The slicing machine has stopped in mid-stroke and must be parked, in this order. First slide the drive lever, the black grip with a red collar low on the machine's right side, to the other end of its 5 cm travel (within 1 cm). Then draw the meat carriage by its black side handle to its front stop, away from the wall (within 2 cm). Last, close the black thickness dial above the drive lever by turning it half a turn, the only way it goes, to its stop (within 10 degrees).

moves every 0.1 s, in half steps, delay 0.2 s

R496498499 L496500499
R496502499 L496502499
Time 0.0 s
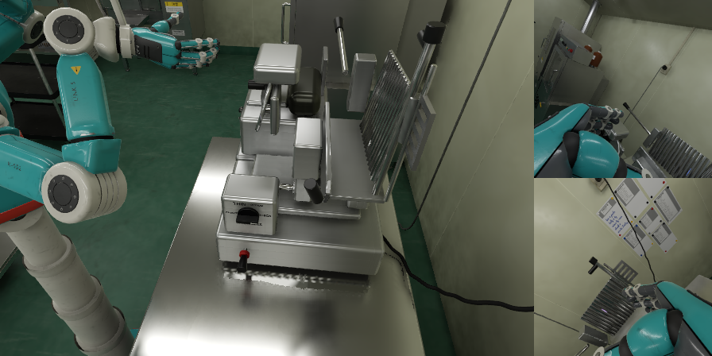C542 R472548382565495575572533439063t510492581i514569582m503570583r492570580l481569568e435586337 L404545440592508462462501408063t510508581i514431582m503430583r492430580l481431568e348575473

R496510499e505520514 L496508499e500512500
R496520499e509536524 L496518499e500522500
R497530500e509546527 L497530500e500532500
R497538500e507552523 L496538502e499542502
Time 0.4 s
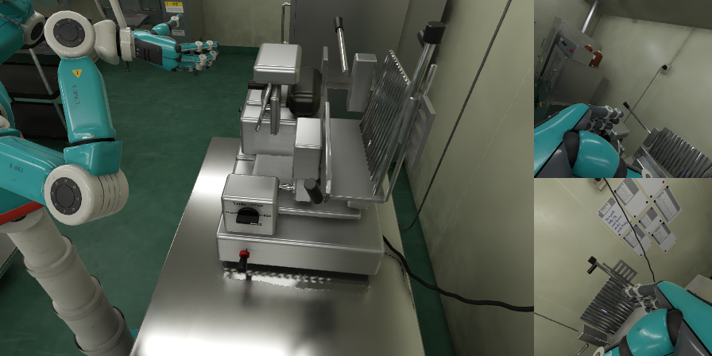C542 R472550382565496576572533439063t510492581i514569582m503570583r492570580l481569568e435590339 L404547440592508462462501408063t510508581i514431582m503430583r492430580l481431568e348577473

R497546500e507560520 L496548502e499548502
R496554499e504566521 L496556499e498554503
R496550499e502560517 L496550499e499550502
R496540499e503548515 L496540499e499542502
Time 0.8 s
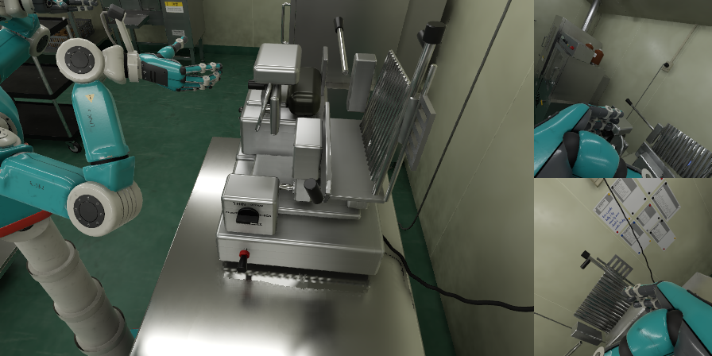C542 R473559382565496576572533439063t510492581i514569582m503570583r492570580l481569568e436598342 L404556440592508462462501408063t510508581i514431582m503430583r492430580l481431568e348584473

R496538499e505546514 L496538499e502540501
R496542499e503548515 L496542499e502544501
R497540500e503548515 L496540499e502542501
R497538500e505544514 L497538500e502540501
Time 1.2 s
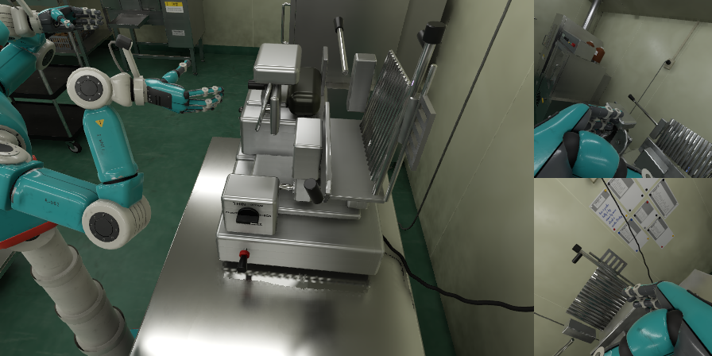C542 R472569382565496575572533439063t510492581i514569582m503570583r492570580l481569568e437612346 L404566440592508462462501408063t510508581i514431582m503430583r492430580l481431568e347595473

R496540499e505548514 L498540499e502542501
R496544499e505552516 L496544499e502546501
R496544499e504552518 L496546499e502548501
R496540499e503548515 L496542499e503546502
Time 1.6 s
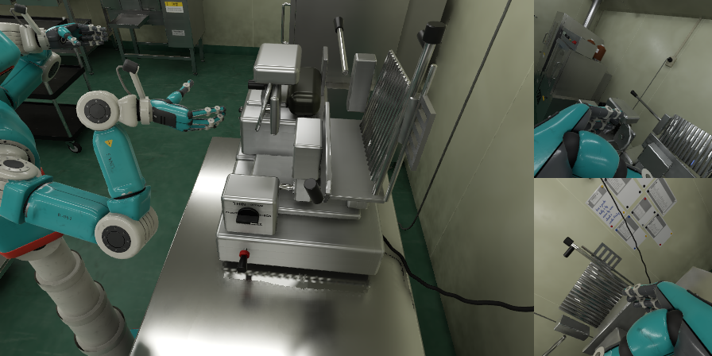C542 R472578382565496575572533439063t510492581i514569582m503570583r492570580l481569568e438622348 L404575440592508462462501408063t510508581i514431582m503430583r492430580l481431568e348604474

R496542499e502548514 L496540499e502544501
R497540500e503546515 L496538499e502542501
R497540500e503546515 L498540499e503544502
R497538500e503546515 L498540499e503544502
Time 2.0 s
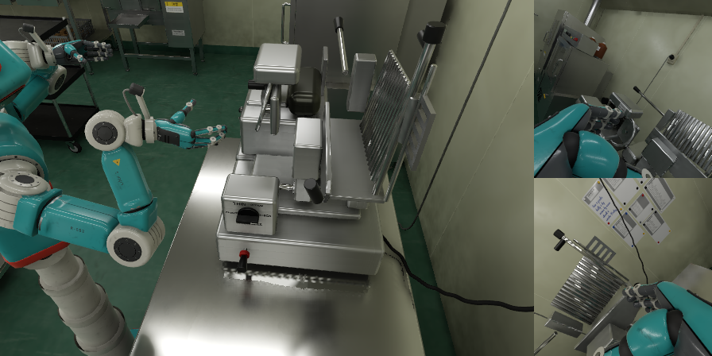C542 R472586382565496576572533439063t510492581i514569582m503570583r492570580l481569568e438630351 L404583440592508462462501408063t510508581i514431582m503430583r492430580l481431568e348611474

R497540498e503544515 L496540499e502542501
R497542498e502548517 L496542499e502544501
R496540499e504546518 L496540499e503542502
R496540499e503546520 L497540498e503542502
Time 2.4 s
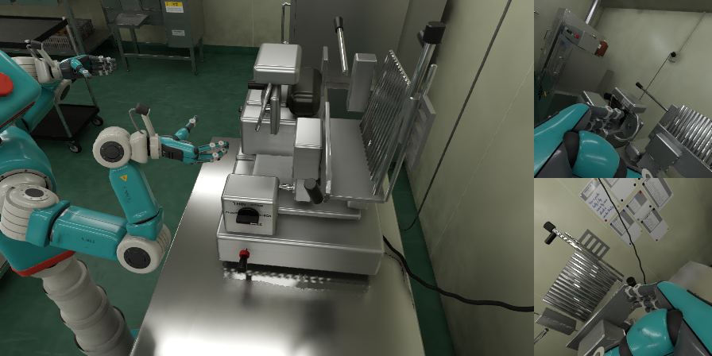C542 R473595382565496576572533439063t510492581i514569582m503570583r492570580l481569568e439639353 L404592440592508462462501408063t510508581i514431582m503430583r492430580l481431568e348619474

R496538499e504544521 L496538499e503542502
R497534498e505540524 L496536499e504540501
R497528500e506534525 L496528499e507534500
R497518500e505524526 L497518498e504524501
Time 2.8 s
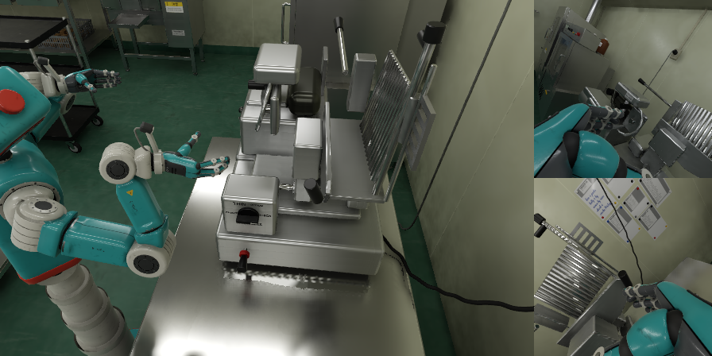C542 R472603382565496575572533439063t510492581i514569582m503570583r492570580l481569568e440649357 L404600440592508462462501408063t510508581i514431582m503430583r492430580l481431568e349627475

Re501512521
hold
hold
hold
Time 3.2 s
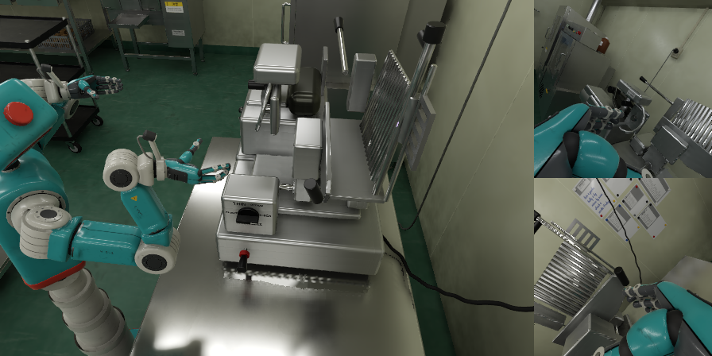C542 R472606382565496575572533439063t510492581i514569582m503570583r492570580l481569568e441653362 L404603440592508462462501408063t510508581i514431582m503430583r492430580l481431568e349632475

hold
R500514500497498500500t500504501i500497501m500495500r500495500l500497502
R503528502494498501500t500505501i500495501
R508542506492496501500t500506501m500495500r500495500l500496502
R510552507489494502500t500505500i500496500m500495500r500495500l500496502
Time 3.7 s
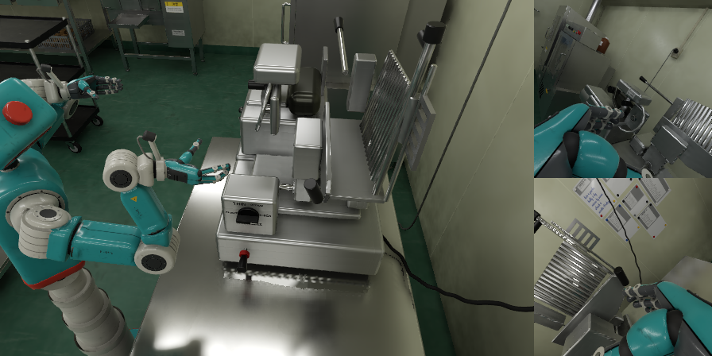C542 R473608382565497576573532439063t510494582i514568583m503567583r492568580l481567568e440656362 L404603440592508462462501408063t510508581i514431582m503430583r492430580l481431568e349632475

R511566508486492502500t500504500i500497500m500495500r500495500
R514580505483492502500t500503500i500497500l500498501
R513592502480492503500t500503500i500499500m500499500l500498501
R513598500479490504500t501516500i500492501m500496500
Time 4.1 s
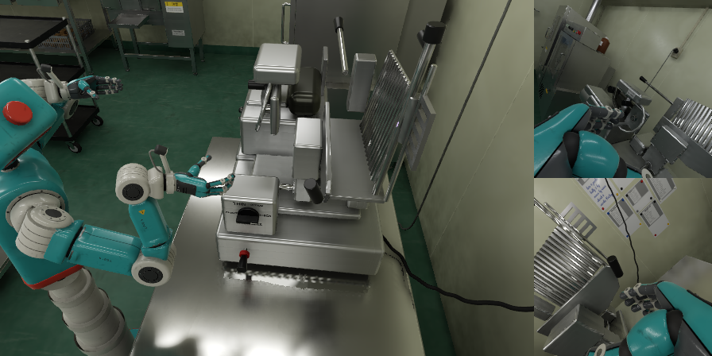C542 R475618384562503578575529440052t510500582i514563583m503562583r492562580l481563570e437664360 L404603440592508462462501408063t510508581i514431582m503430583r492430580l481431568e349632475

R511602496478490506500t500505500i500498500m500498500
R509604492476490505500t501515499i500492500m500495500
R507604488475488503500t499492499i500503499m500502500e439544461
R504604485474486505500i500503499m500502500e442534458
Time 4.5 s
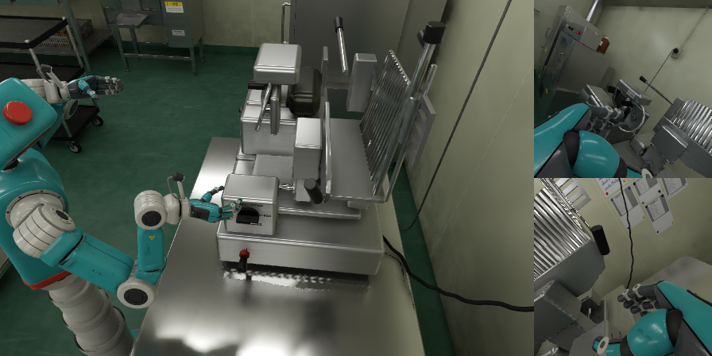C542 R478642384556518581578521442038t510510583i514557584m503558583r492560580l481561571e423681353 L404603440592508462462501408063t510508581i514431582m503430583r492430580l481431568e349632475

R503604482474484505500e445524460
R503604480474484505500t500495500
R501600478475484503500
R499594482476484505500
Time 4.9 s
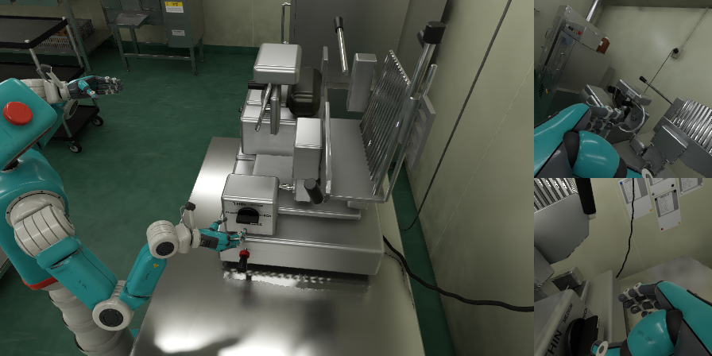C542 R479661382547533582583514446046t510504582i514559583m503560583r492560580l481561571e413686346 L404603440592508462462501408063t510508581i514431582m503430583r492430580l481431568e349632475

R499586484478484503500
R500580490478484503500
R501570498480486503500
R504560508483490502500
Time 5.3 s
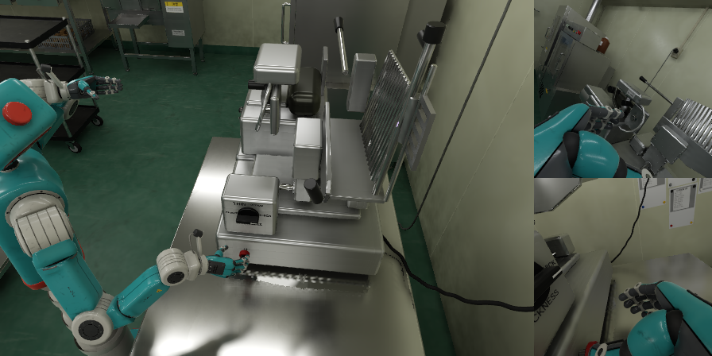C542 R480684377536549579589507456048t510502582i514560583m503560583r492560580l481561571e404687339 L404603440592508462462501408063t510508581i514431582m503430583r492430580l481431568e349632475

R508546519488494503500
R509532527492496501500
R508522529
R506516522
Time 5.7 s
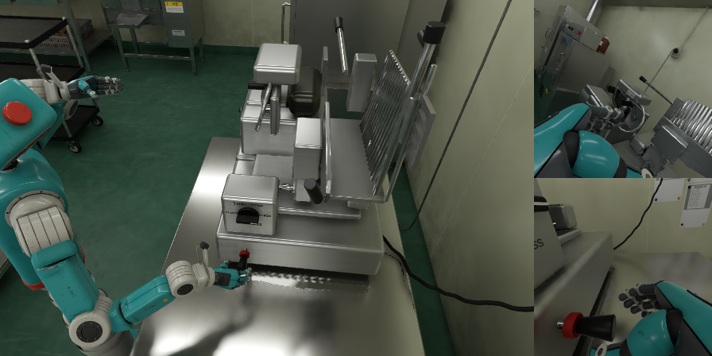C542 R481696380529559576592504461048t510502582i514560583m503560583r492560580l481561571e406687341 L404603440592508462462501408063t510508581i514431582m503430583r492430580l481431568e349632475

R503508512
hold
hold
hold
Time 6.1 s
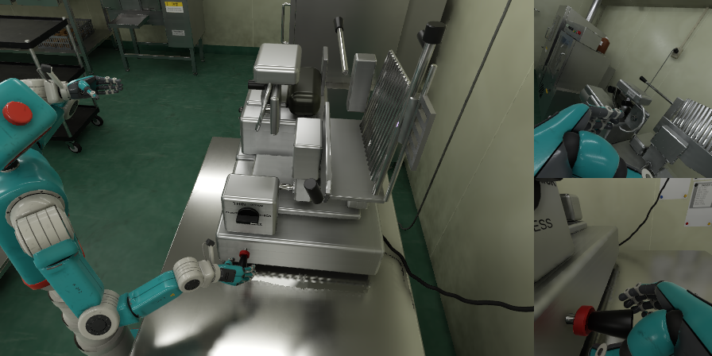C542 R483699384529559575592503462048t510502582i514560583m503560583r492560580l481561571e407688344 L404603440592508462462501408063t510508581i514431582m503430583r492430580l481431568e349632475

hold
hold
R496498499
R496496499
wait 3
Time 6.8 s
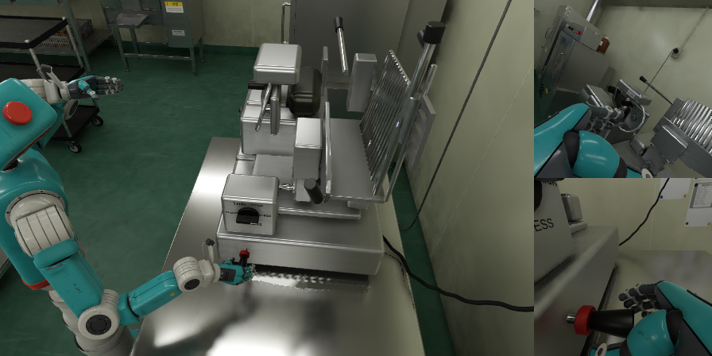C542 R483699384529559575592503462048t510502582i514560583m503560583r492560580l481561571e407688344 L404603440592508462462501408063t510508581i514431582m503430583r492430580l481431568e349632475

Rt500504500i500494500m500495500r500495500l501495501
hold
Rt500504500i500494500m500495500r500495500l500494500
Rt500504500i500495500m500495500r500495500l500496500
Rt500504500i500495500m500495500r500495500l500496500
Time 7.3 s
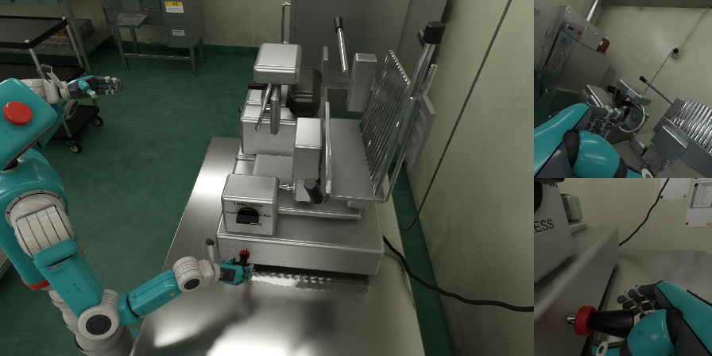C542 R483699384529559575592503462040t510505582i514555583m503556583r492556580l482557572e407688344 L404603440592508462462501408063t510508581i514431582m503430583r492430580l481431568e349632475

Rt500504500i500495500m500495500r500495500l500495500
Rt500504500i500495500m500495500r500495500
Rt500504500i500495500m500495500r500495500l500496500
Rt500504500i500496500m500495500r500495500l500495500
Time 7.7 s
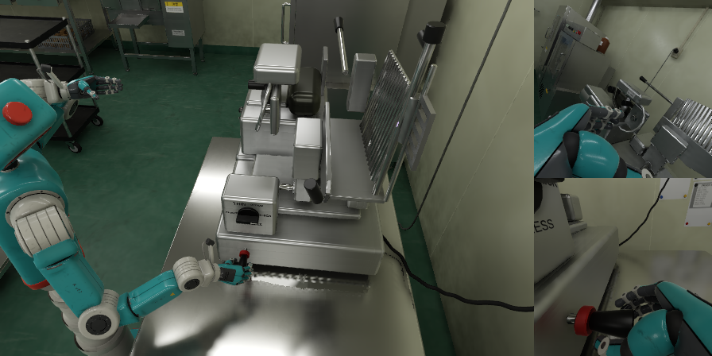C542 R483699384529559575592503462029t510510582i514548583m503549583r492550580l482550572e407688344 L404603440592508462462501408063t510508581i514431582m503430583r492430580l481431568e349632475

Rt500505500i500496500m500499500r500495500l500495500
Rt500505500i500496500r500500499l500495500
Rt500505500i500496500r500501500l500495500
Rt500502500i500499500m500498500r500499500
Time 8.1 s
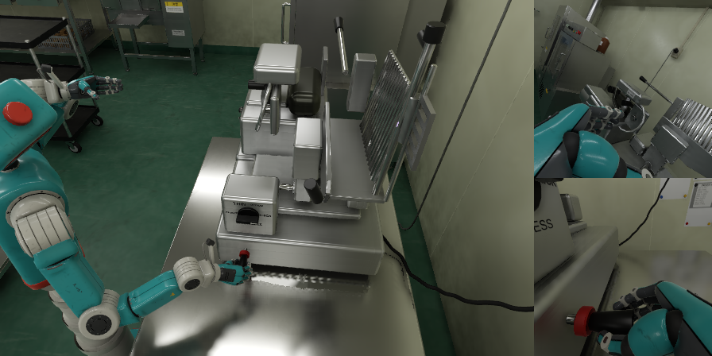C542 R483699384529559575592503462021t510514582i514544583m503548583r492547581l482545572e407688344 L404603440592508462462501408063t510508581i514431582m503430583r492430580l481431568e349632475

Rt501516495i500492497m500494498r500497499
Rt503528487i499485494m500490496r500494498
hold
R493498500i499485494m500489496r501495499l500499500
R483500499t504529486i500482493m501488496r501494499
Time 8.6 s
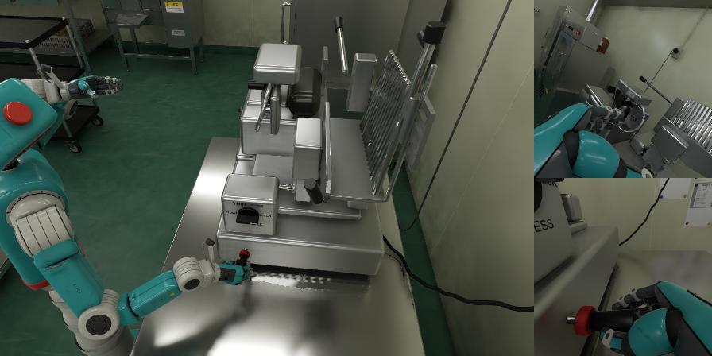C542 R483699384529559575592503462017t510518582i514543582m502547583r491547580l482541572e407688344 L404603440592508462462501408063t510508581i514431582m503430583r492430580l481431568e349632475

R469500501t505531482i500480491m501487495
R452500504t505534479i500478490m501486495r501493498
R449500504r501493498
R455500503m500486494r501492498
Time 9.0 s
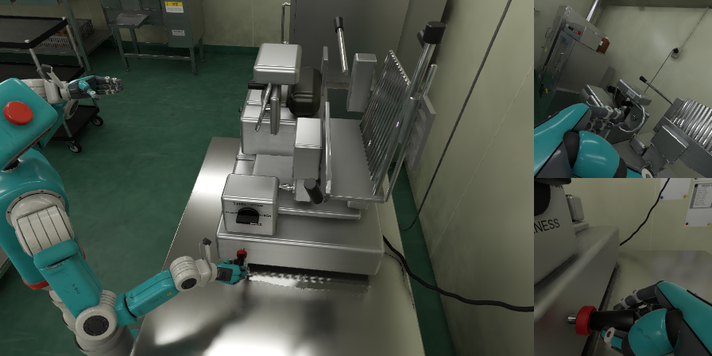C542 R479699384529559575592503462017t510518582i513543583m503547583r491547580l482540572e402689343 L404603440592508462462501408063t510508581i514431582m503430583r492430580l481431568e349632475

R466498502
R476500502
R486500499
R491500498
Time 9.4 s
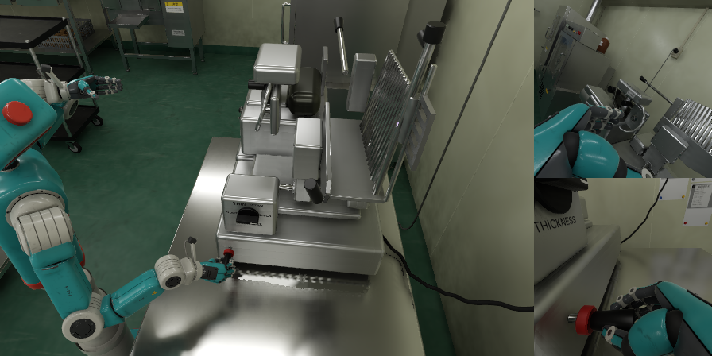C542 R471698385529559575592503462015t510519582i516541583m502547583r491547581l482540572e397690343 L404603440592508462462501408063t510508581i514431582m503430583r492430580l481431568e349632475

Rt505532480i497481490m502484493r501490497
hold
hold
R490490487t502518493i498489496m499492497r501495499
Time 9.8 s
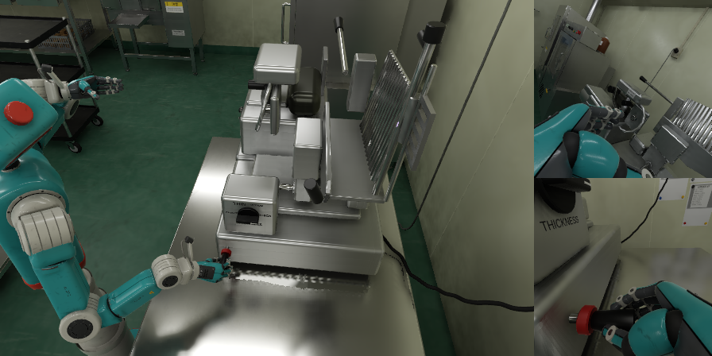C542 R470699385529559575592503462015t510520581i516541583m503547583r491547581l482540572e395691343 L405603440592508462462501408063t510508581i514431582m503430583r492430580l481431568e349632475

R488478476500502500500t499500500i500499500m499500500r501500500e501492478
R499460472501506498500t500497500i500502500m499501500r500501500l500502500e513488480
R515444471501508496500t499494500i501505500m500502499r500501499l500505500e533488490
R538438483500506497500t500487500i501513500m500509499r500509499l500513500e558488504
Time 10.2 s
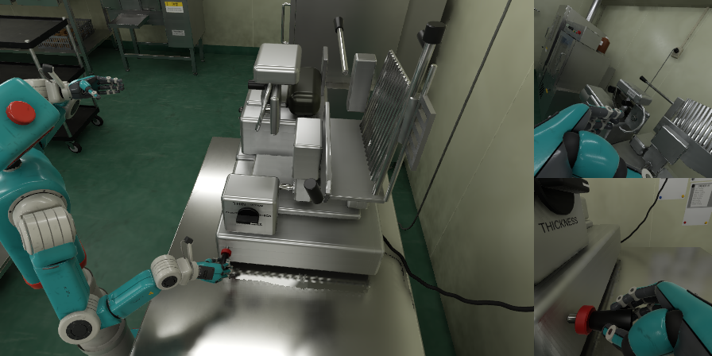C542 R470696383530559575592503461013t510522581i515539582m503550584r491550582l482540572e395689339 L405604441592508462462500408063t510508581i514431582m503430583r492430580l481431568e349631475

R559432495500506497500t500487501i499513500l499513500e576484513
R568422499501506496500i498511500m500505499r501505499l500510500e585474514
R568416496502508494500l501505500e585464514
R565410494502508494500
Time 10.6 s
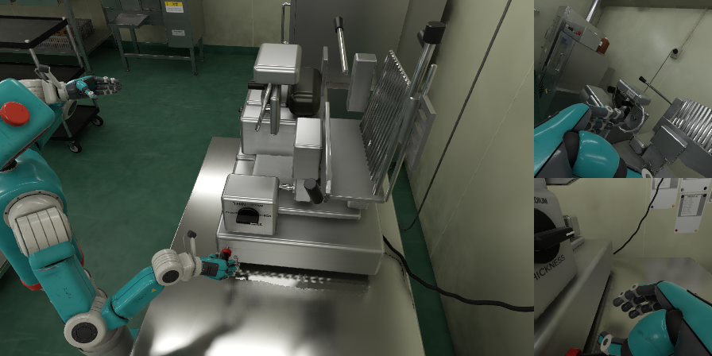C542 R478683380534558574590501457036t510509582i516553583m503557583r491557580l481553572e409686341 L404603440592508462462500408063t510508581i514431582m503430583r492430580l481431568e349632475

R562408492501508496500l500502500
R560406490501508496500l500502500
R557406488501510496500
R554404486501512496500
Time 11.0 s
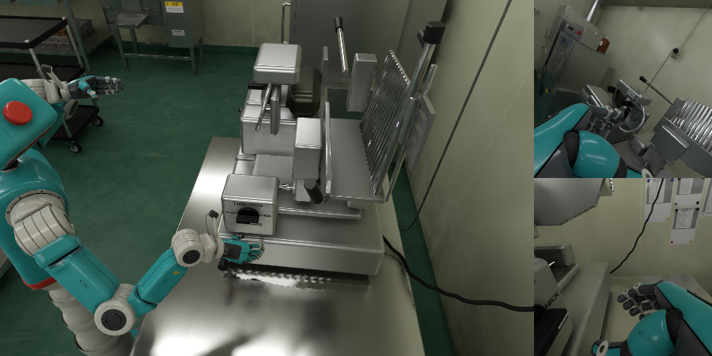C542 R493665379540556572588499452041t510505582i514556582m503557582r492557580l482557572e425675344 L404603440592508462462501408063t510508581i514431582m503430583r492430580l481431568e349632475

R549402485501512496500
R545402481502512494500l500501500
R539404479500514493500
R533410480499514494500
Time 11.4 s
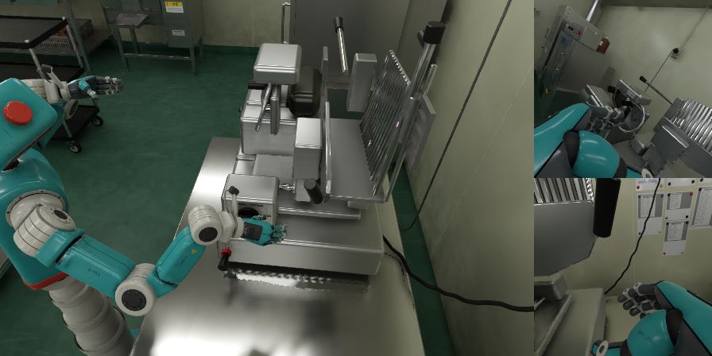C542 R505645376547555569584497445041t510505582i514556582m503557582r492557580l482558572e436661348 L404603440592508462462501408063t510508581i514431582m503430583r492430580l481431568e349632475

R531418483499514494500
R528428486501512496500l500501500
R529440492501512496500
R528468506499510494500
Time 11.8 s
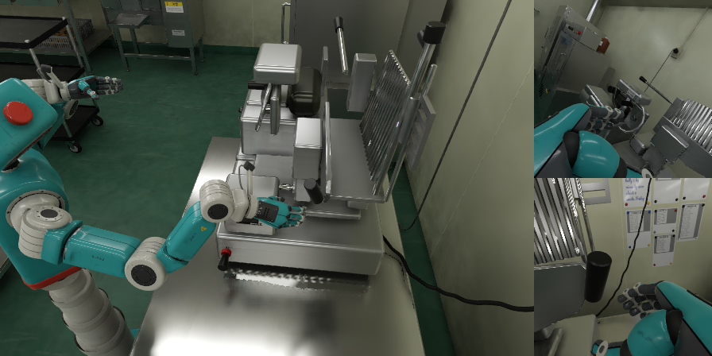C542 R512629372555553565579494438041t510505582i514556582m503557582r492557580l482559572e441649352 L404603440592508462462501408063t510508581i514431582m503430583r492430580l481431568e349632475

R525496519
R523510523500502497500
R515512519
R506508512
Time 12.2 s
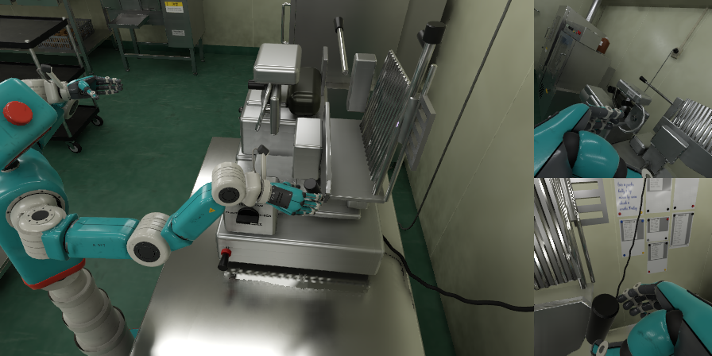C542 R519622373560552561574492434041t510505582i514557582m503557582r492557580l482559572e442639358 L404603440592508462462501408063t510508581i514431582m503430583r492430580l481431568e349632475

hold
hold
hold
hold
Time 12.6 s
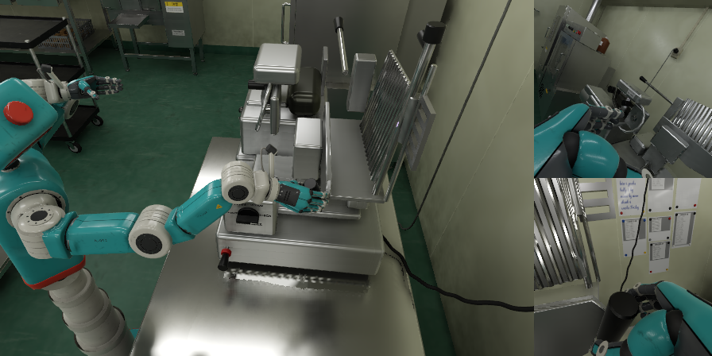C542 R522624376560551561574492433041t510505582i514557582m503557582r492557580l482560572e442637361 L404603440592508462462501408063t510508581i514431582m503430583r492430580l481431568e349632475

hold
R493500500
hold
hold
R493498500
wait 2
Rt500505500i499494500m500495500r500495500l500495500
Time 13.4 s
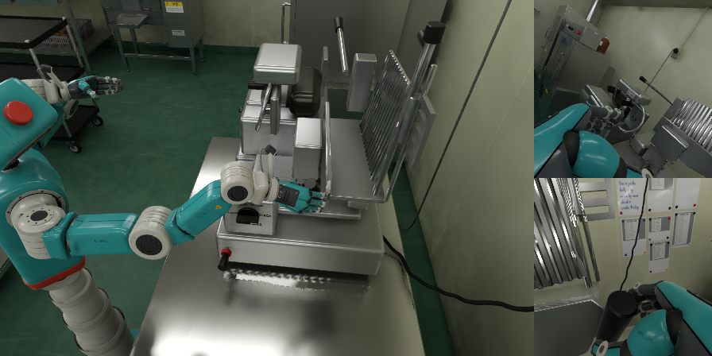C542 R522624376560551561574492433041t510505582i514556582m503557582r492557580l482560572e442638360 L404603440592508462462501408063t510508581i514431582m503430583r492430580l481431568e349632475

hold
Rt500505500m500495500r500495500l500496500
Rt500504500i500495500m500495500r500495500l500496500
Rt500504500i500496500m500495500r500495500l500495500
Rt500504500i500496500m500495500r500495500
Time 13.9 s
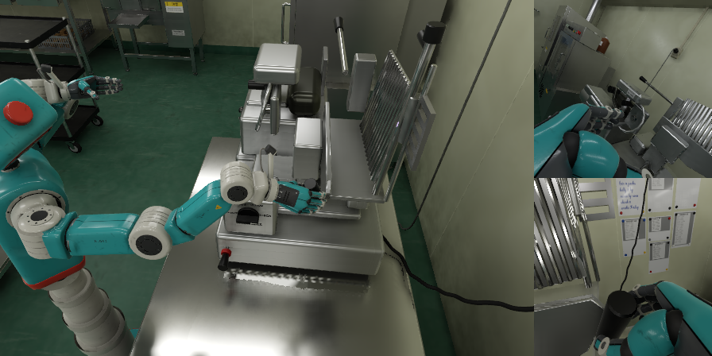C542 R522624376560552561574492433032t510510582i513551582m503552582r492552580l482554572e442638360 L404603440592508462462501408063t510508581i514431582m503430583r492430580l481431568e349632475

Rt500504500i500496500m500495500r500495500l500496500
Rt500504500i500496500m500495500r500495500l500495500
Rt500501500i500499500m500501500r500495500l500494500
Rt501515496i500493498m500497499l500495500
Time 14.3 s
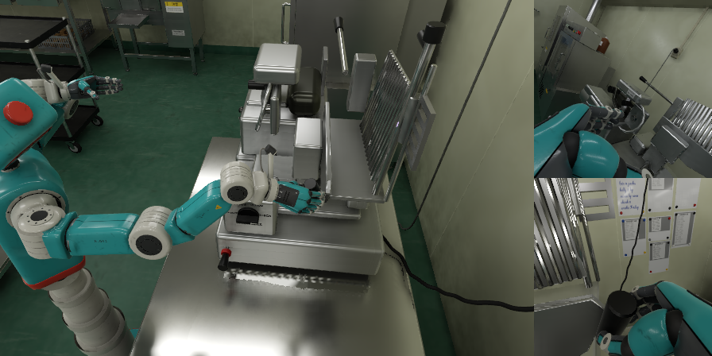C542 R522624376560552561574492433023t510513582i514547583m503546583r492545580l482549572e442638360 L404603440592508462462501408063t510508581i514431582m503430583r492430580l481431568e349632475

Rt503529487i500486495m500493497
Rt505537479i500480492m500489496
R490498500
R483498499i497479491m501486495r500498500l500498500
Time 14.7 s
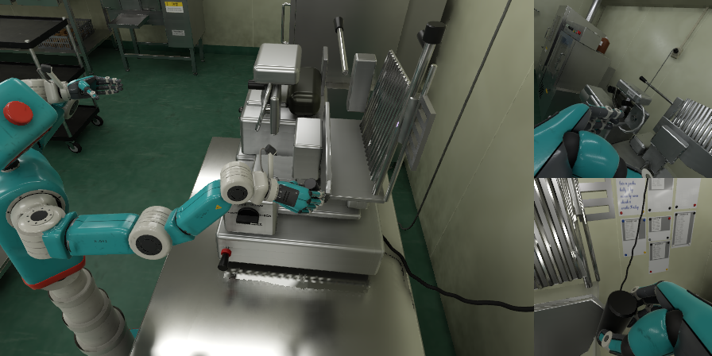C542 R522624376560552561574492433020t510516582i514546582m503546583r492542580l482543572e442638360 L404603440592508462462501408063t510508581i514431582m503430583r492430580l481431568e349632475

R468498499m502484494r500494498
R452498501503500500500t505532481i492479490m502483493r501492497
R439498501i497476489
R436498504500500500500
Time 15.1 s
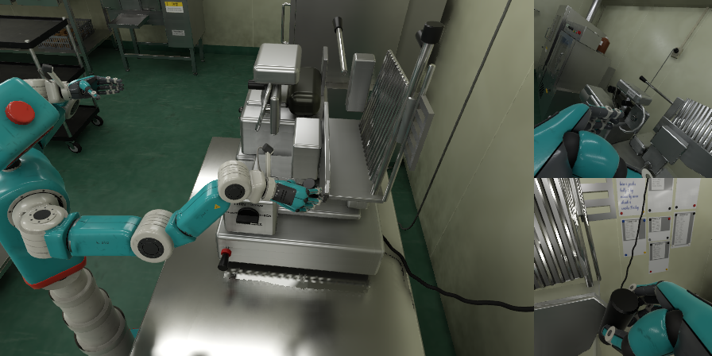C542 R518624377561551561574492433019t510519581i515546583m503548583r491542580l482541572e442644358 L405603440592508462462501408063t510508581i514431582m503430583r492430580l481431568e349631475

R442498504t505533480m499484494r501495498
R452498504
R466498502
R474500501
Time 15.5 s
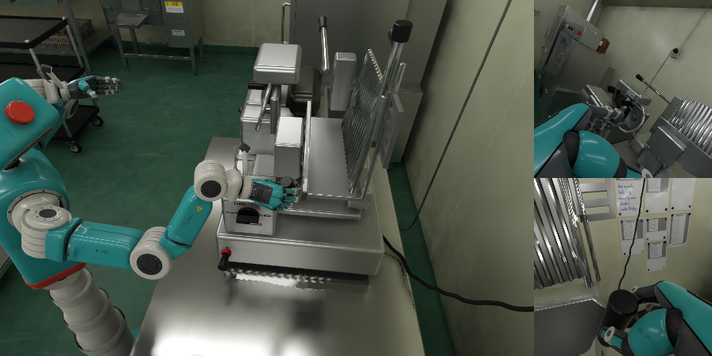C542 R507624378561551561574492433019t510517582i515545583m503547583r492541580l482541572e441650355 L404603440592508462462501408063t510508581i514431582m503430583r492430580l481431568e349631475

R483500499e499502494
hold
hold
R491498498
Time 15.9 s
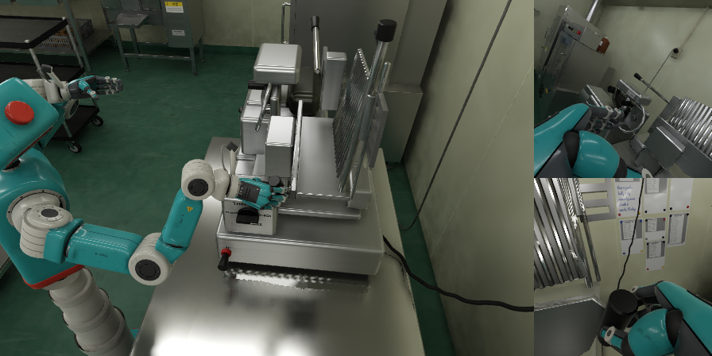C542 R504624378561551561574492433019t510518582i515545583m503547583r492541580l482541572e440651354 L405603440592508462462501408063t510508581i514431582m503430583r492430580l481431568e349631475

hold
R490498497t504528487i498482493m501488496r500497499
R481490488502500501500t501510497i499494498m500496499r500499500
R473484479505500504500t500499500i500501500m500501500r500501500l500501500
R470490470512498514500t500496500i500502500m500503500r500505500l500504500
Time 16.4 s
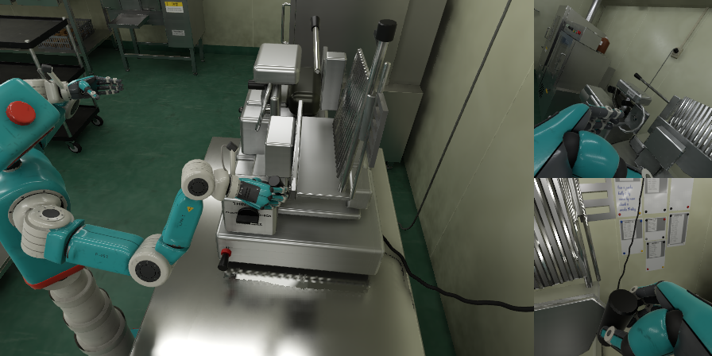C542 R504624378561551561574492433019t510518582i515546583m502547583r492541580l482541572e440651353 L405603440592508462462501408063t510508581i514431582m503430583r492430580l481431568e349631475

R479506471519496525500t500494500i500502500m500506500r500507500l500506500
R495528484523494530500t500491501i500505500r500509500l499511500
R503542492524494531500t499494500i499503499r500507501l500509500
R505550496526494532500
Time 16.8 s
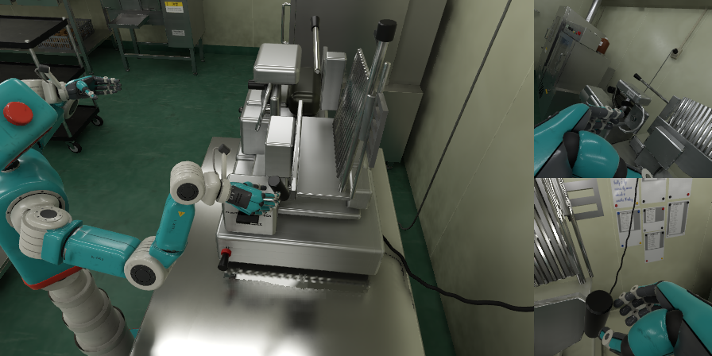C542 R499623373555552566575504434024t511515582i515549583m503550583r492544580l482544572e440650351 L403603439592507462462501408063t510508581i514431582m503430583r492430580l481431568e349631475

R502554497525492529500r500502500
R498554499525492529500t500501500
R499554502525492529500t500501500
R499556504524492531500
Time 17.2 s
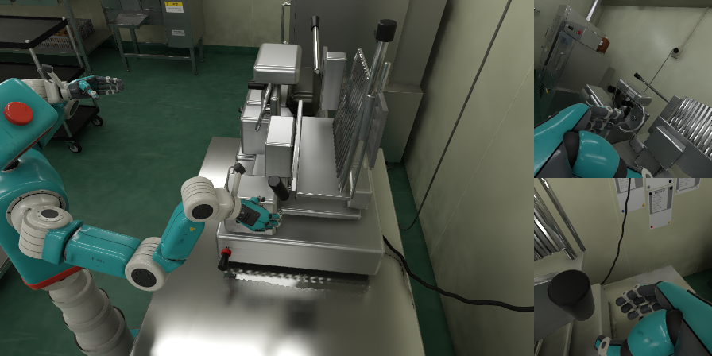C542 R500635372538549579574535443033t510509582i514552582m502553583r492551580l482553572e440653352 L405603440592508462462501408063t510508581i514431582m503430583r492430580l481431568e349632475

R498556506523494530500
R495552506521494531500
R494550508523494533500
R490548510523494533500
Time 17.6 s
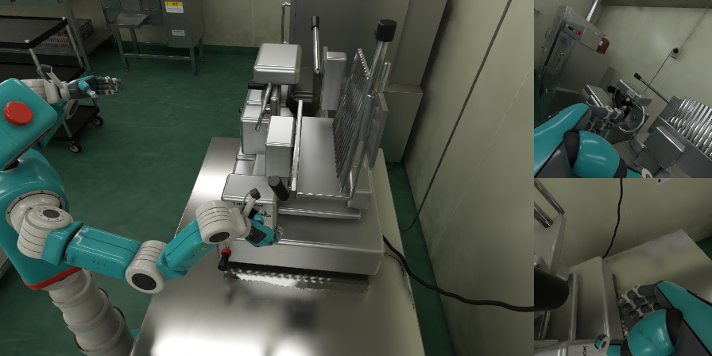C542 R500646373524541588566560454032t510510582i514552582m502553583r492552580l482553572e439656353 L404603440592508462462501408063t510508581i514431582m503430583r492430580l481431568e349632475

R489546512521494531500
R486544515521496531500
R483540515520496533500
R482538517522496534500
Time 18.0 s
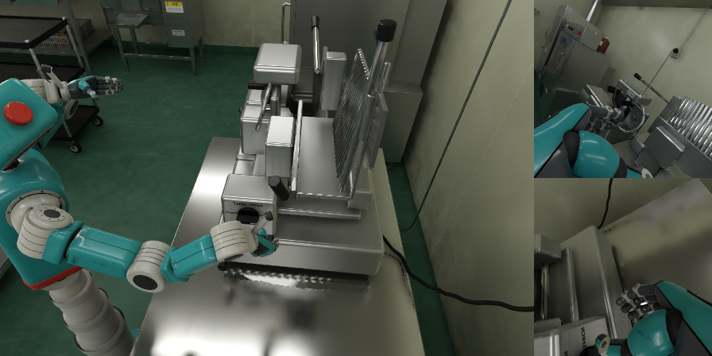C542 R499655375512532594553578467032t510510582i514552582m502553583r492552580l482553572e439657353 L404603440592508462462501408063t510508581i514431582m503430583r492430580l481431568e349632475

R481534518523496533500
R479532521521496531500
R476528525520496533500
R474524531520496533500
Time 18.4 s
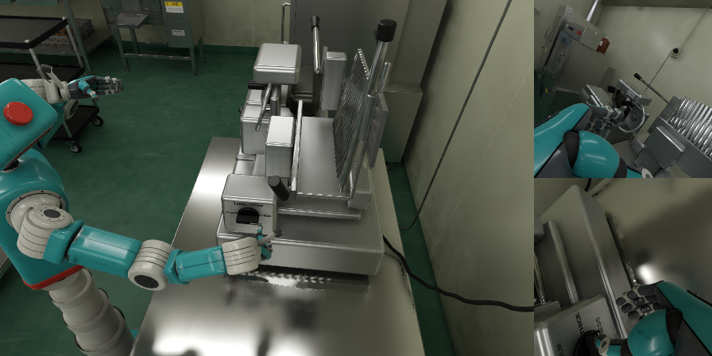C542 R496663378504518598533593482032t510510582i514552582m502553583r492552580l482553572e439658355 L404603440592508462462501408063t510508581i514431582m503430583r492430580l481431568e349632475

R475518536521496531500
R480512543519498527500
R486504545515498519500
R490500540507498510500
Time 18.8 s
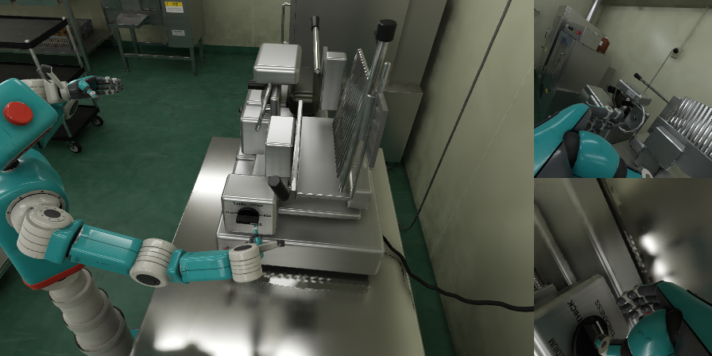C542 R492668385498503600510599497032t510510582i514552582m502553583r492552580l482553572e439659357 L404603440592508462462501408063t510508581i514431582m503430583r492430580l481431568e349632475

R493498532
R495496519500500500500
hold
R494498501
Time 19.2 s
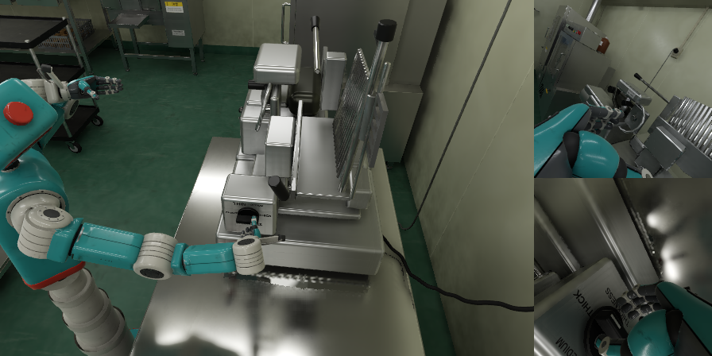C542 R491669393497496600500600504032t510510582i514552582m502553583r492552580l482553572e439659362 L404603440592508462462501408063t510508581i514431582m503430583r492430580l481431568e349632475

hold
hold
Rt500505500i500495500m500494499r500495500l500496500
hold
Rl500496500
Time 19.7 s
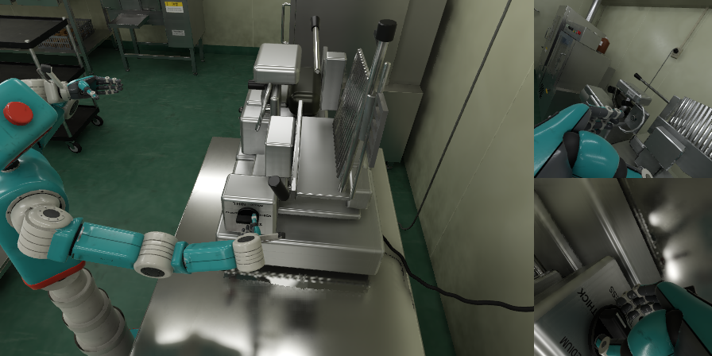C542 R491669394497496600500600504031t510511582i514551582m502552583r492551580l482553572e439659362 L404603440592508462462501408063t510508581i514431582m503430583r492430580l481431568e349632475

Rt500504500i500496500m500495500r500496500l500495500
Rt500503500i500496500r500496500l500495500
Rt500503500i500496500m500496500r500496500l500495500
Rt500504500i500496500m500496500r500496500l500495500
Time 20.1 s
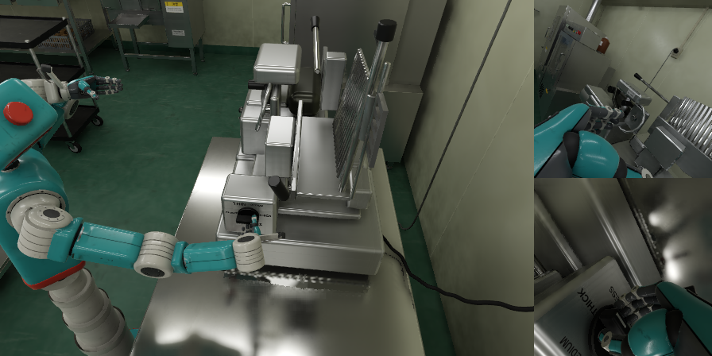C542 R491669394497496600500600504020t510516582i514546582m502545582r492546580l482547572e439659362 L404603440592508462462501408063t510508581i514431582m503430583r492430580l481431568e349632475

Rt500504500i500496500m500496500r500496500l500494500
Rt500504500i500496500m500496500r500496500l500494500
Rt500504500i500496500m500495500r500496500l500494500
Rt500504500m501500500r500499500l501494500
